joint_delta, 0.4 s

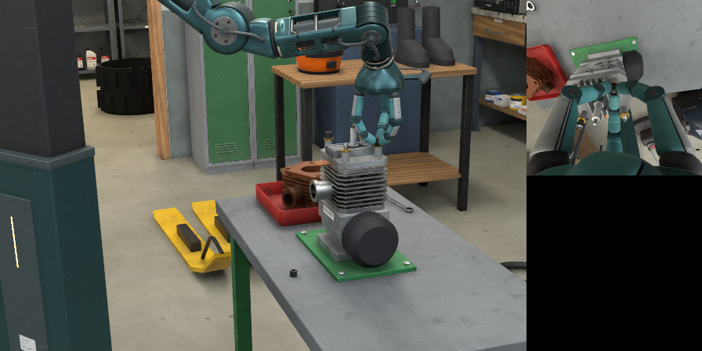R joints 66 44 54 39 -89 106, 360 -471 258, 0 0 -100, -98 -18 0, 9, tips 0 -14 151, 11 6 150, -11 6 151. Torso joints 828. Base. Camera -1030 -1163 664, 78 55 -30, 57 -82 -3

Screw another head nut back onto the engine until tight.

R457402691273673999491t500500499i500500500m501499499
